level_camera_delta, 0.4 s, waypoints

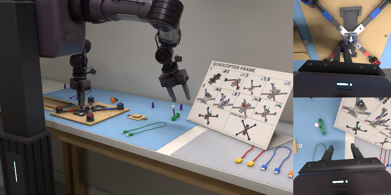R 145 362 1312, 36 92 15, 84 -25 -48, 57. L -324 440 1510, 0 100 0, 72 0 -69, 10. Base. Camera 494, 0 26 96, 100 1 0

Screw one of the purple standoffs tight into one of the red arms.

R500500500 L501499499500609500490 B500500500
